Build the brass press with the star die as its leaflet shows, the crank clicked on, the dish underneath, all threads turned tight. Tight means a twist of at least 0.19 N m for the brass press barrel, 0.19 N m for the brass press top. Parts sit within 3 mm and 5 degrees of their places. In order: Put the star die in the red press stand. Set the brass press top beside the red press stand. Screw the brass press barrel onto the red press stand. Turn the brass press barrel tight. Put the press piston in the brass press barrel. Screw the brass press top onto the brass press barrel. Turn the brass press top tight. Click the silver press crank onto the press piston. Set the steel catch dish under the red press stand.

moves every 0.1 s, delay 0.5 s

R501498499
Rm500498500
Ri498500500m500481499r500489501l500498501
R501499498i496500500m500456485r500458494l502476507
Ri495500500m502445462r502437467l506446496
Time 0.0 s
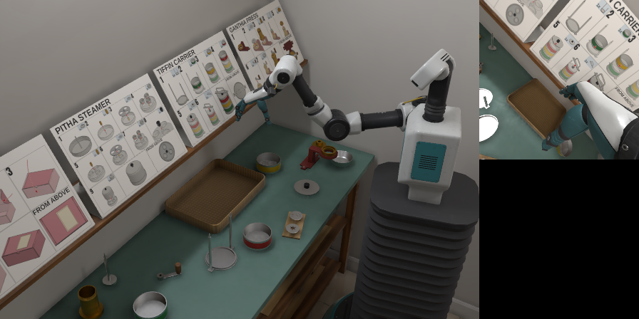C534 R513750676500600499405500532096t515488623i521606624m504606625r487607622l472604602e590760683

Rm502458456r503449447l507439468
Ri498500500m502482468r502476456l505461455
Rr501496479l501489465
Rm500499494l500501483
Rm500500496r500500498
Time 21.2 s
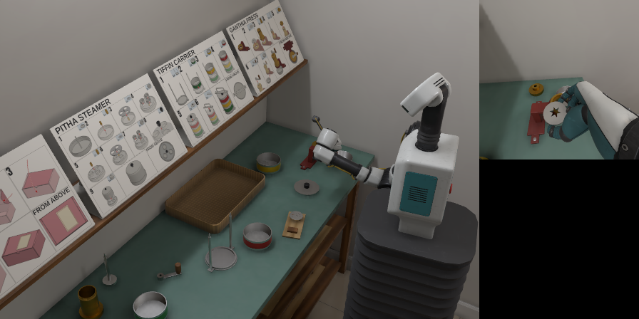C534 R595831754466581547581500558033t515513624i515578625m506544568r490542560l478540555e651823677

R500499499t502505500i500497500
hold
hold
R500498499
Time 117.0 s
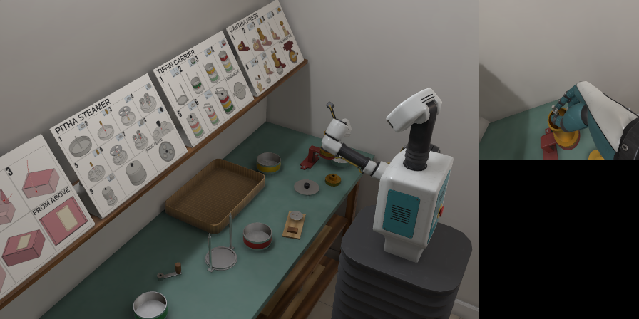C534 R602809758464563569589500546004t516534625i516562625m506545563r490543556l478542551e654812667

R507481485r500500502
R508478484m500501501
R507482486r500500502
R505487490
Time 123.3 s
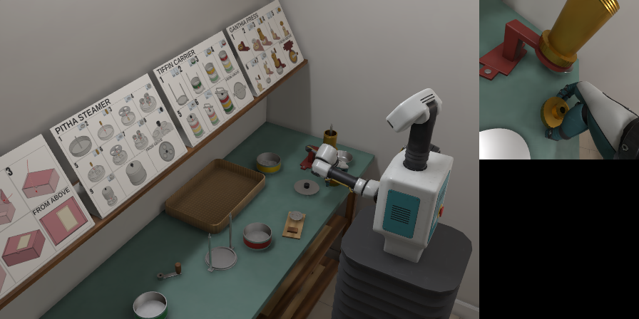C534 R604860732500600500567500574067t515507626i523589626m506589625r490540563l479539557e643821655

R511477503500498500500t501522497i499486499m500487498l500501498
R523480507500496500500t501523497r500501498l500501498
R537481513500493500500i499488499l500501498
R542479518500490500500
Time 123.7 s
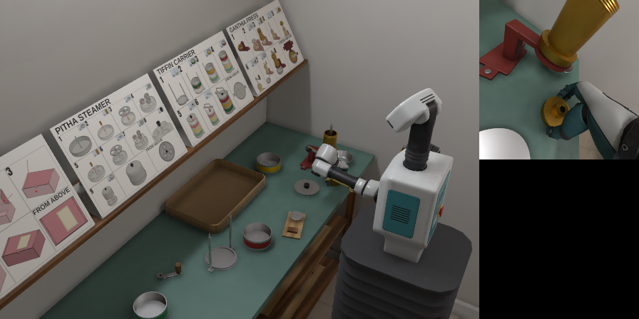C534 R605859732500600500567500574062t516510626i523587626m506587625r490540560l479540554e643821655

R532468521500489500500r499501499
R516456523500490500500
R503449524500490500500
R498448524500490500500
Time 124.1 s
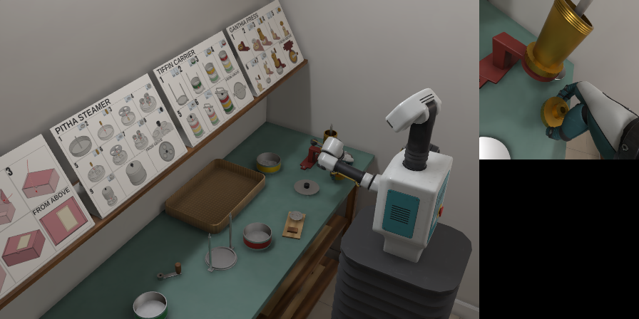C534 R611851735500600500564500577061t516509625i523586626m506585625r490541557l478541552e650819659

R497446524501491500500
R498447524501491500500
R498448524500491500500
R498448524500491500500
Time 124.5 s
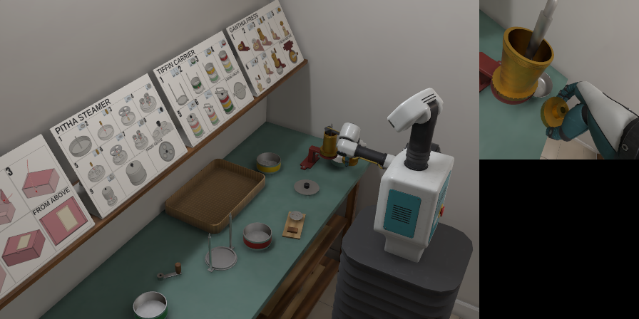C534 R623837745500600500552500586061t515509625i523586626m506585625r490542556l478542551e672804671

R497447524501490500500
R495449522501490500500
R483460513500488500500
R469475501500486500500
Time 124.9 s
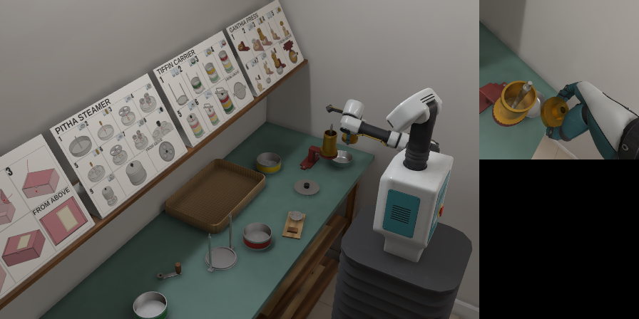C534 R623816755500600500539500592061t515509625i523586626m506585625r490542556l478542551e676787682

R461495489501487500500
R462511481501490500500
R471516481501493500500
R483510487501496500500
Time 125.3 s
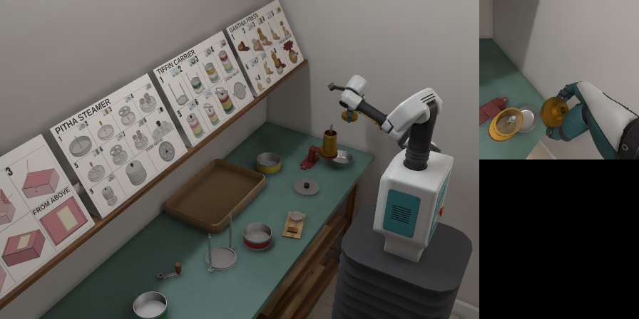C534 R621795766500600500524500597061t515509625i523586626m506585625r490542556l478542551e668781688

R492503493500498500500
R497499497
hold
hold
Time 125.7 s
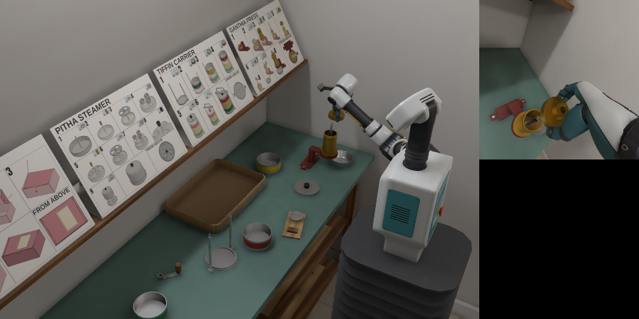C534 R605795762500600500507500600061t515509625i523586626m506585625r490542556l478542551e651789687

hold
hold
hold
hold
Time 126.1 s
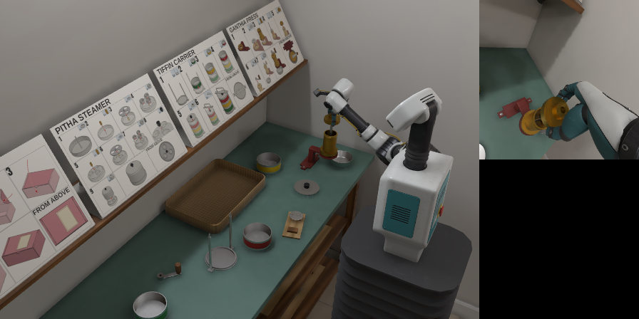C534 R602798760500600500504500600061t515509625i523586626m506585625r490542556l478542551e648792685

hold
R501497497
hold
R501497498
Rt500524497r500501499
hold
R500498498
R500503498
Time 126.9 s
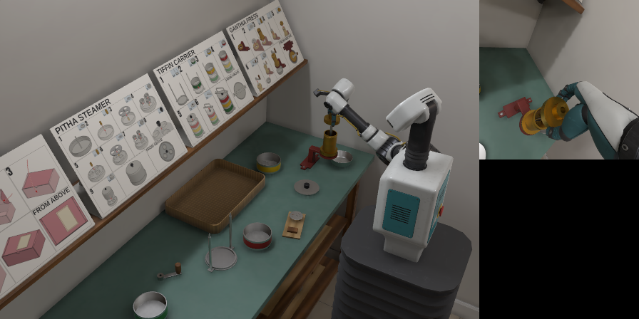C534 R602798759500600500504500600061t515509625i523586626m506585625r490542556l478542551e648792685

R501510498501500499500
R501513498
R501513498501500499500
R500510498501500499500
R500507498
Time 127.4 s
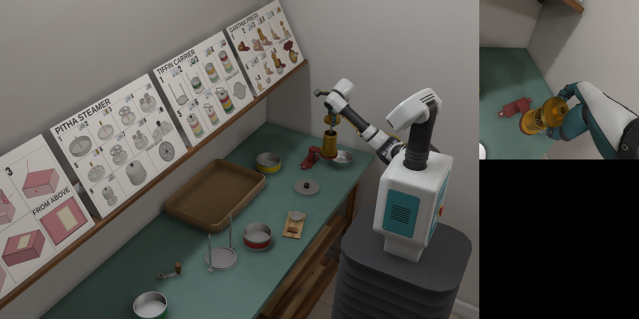C534 R602798759500600500504500600061t515509625i523586626m506585625r490543556l478542551e648792685

R500505498
R501503499
hold
hold
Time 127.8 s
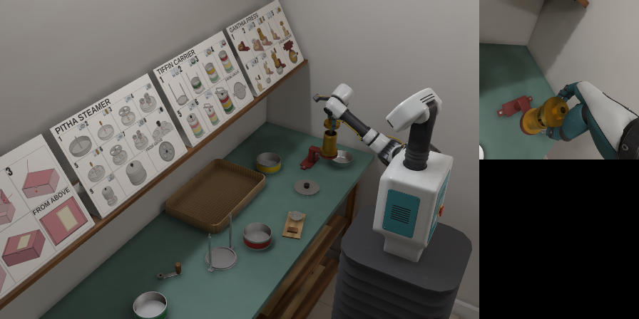C534 R602804759501600501504499600061t515509625i523586626m506585625r490543556l478542551e650795683

hold
R500504498
R500510498
R500512498
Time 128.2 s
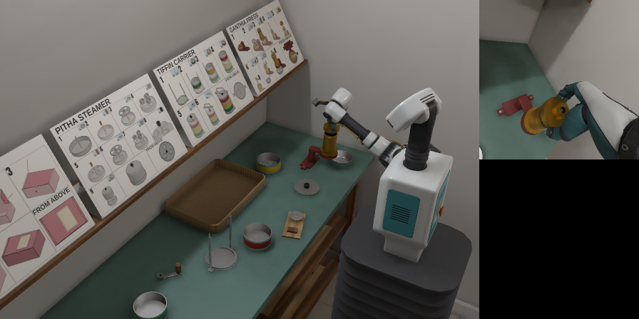C534 R602808759502600501504499600061t515509625i523586626m506585625r490543556l478542551e651796682

R500508498
R500506498
R501504498
R501501499
